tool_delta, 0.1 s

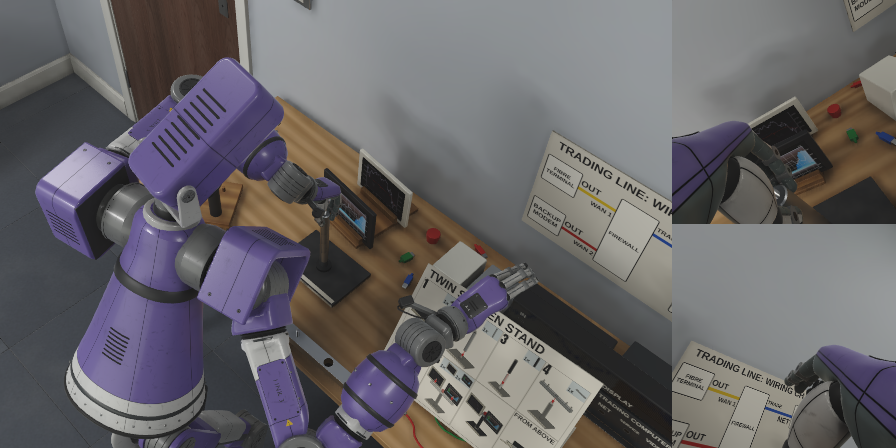R 356 1173 824, 61 57 55, 58 -79 18, 96, tips 15 -12 123, 21 106 124, 4 106 125, -12 107 122. L 17 1336 1130, 0 100 0, -65 0 -76, 14, tips 17 -32 124, 23 -60 125, 6 -62 125, -10 -40 62. Base. Camera 2320, 2 77 64, 100 -3 0

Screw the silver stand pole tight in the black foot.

R500500500t500500500i500500500m500500500r500500500 L499499500499500559486t498493498i500503499m500505498r500500497 B500500500
